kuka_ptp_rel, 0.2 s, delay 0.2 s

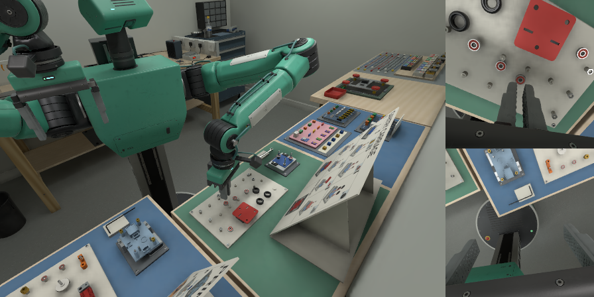R joints 125 46 -79 122 -49 106 -96, 363 -179 341, 0 0 -100, 0 -100 0, 110. L joints 110 35 -114 120 99 -71 110, 476 118 53, 0 0 -100, 50 -86 0, 9. Torso joints 556. Camera 891 -115 556, -71 40 -58, 52 85 -5

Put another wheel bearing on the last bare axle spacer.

L: PTP_REL {A1 -0.09, A2 -0.03, A3 -0.03, A4 -0.06, A5 -0.07, A6 0.05, A7 -0.02}
L: GRIP(9.4)
